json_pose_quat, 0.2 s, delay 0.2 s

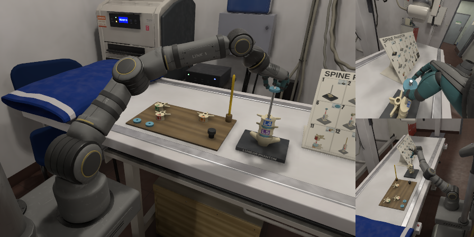R 553 -379 243, 55 -1 -84, 0 -100 1, 19, tips 13 17 104, 13 59 105, 6 38 53. Base. Camera -239 -436 515, 78 41 -47, 47 -88 1
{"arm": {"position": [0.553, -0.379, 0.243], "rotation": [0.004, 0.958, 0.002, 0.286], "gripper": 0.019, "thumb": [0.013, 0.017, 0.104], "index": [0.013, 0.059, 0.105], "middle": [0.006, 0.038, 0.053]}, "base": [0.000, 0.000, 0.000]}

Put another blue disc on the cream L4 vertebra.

{"arm": {"position": [0.553, -0.379, 0.163], "rotation": [0.004, 0.959, 0.001, 0.285], "gripper": 0.004, "thumb": [0.014, 0.031, 0.101], "index": [0.014, 0.046, 0.102], "middle": [0.006, 0.037, 0.054]}}
